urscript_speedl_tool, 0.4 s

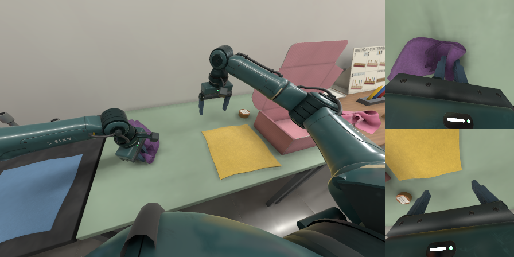R 89 313 474, -2 100 7, -96 1 -28, 100. L -198 422 309, 5 98 20, -21 21 -96, 19. Base. Head -16 42. Camera 1239, 0 67 74, 100 0 0

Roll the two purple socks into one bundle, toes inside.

speedl(in_tool([0.000, 0.000, 0.000, 0.00, 0.00, 0.00]), a=5) # right
rq_move(24) # right
speedl(in_tool([0.000, -0.015, 0.010, 0.01, 0.01, 0.00]), a=5) # left
rq_move(241) # left
set_base([0.000, 0.000, 0.000])
set_head([0.00, 0.00])
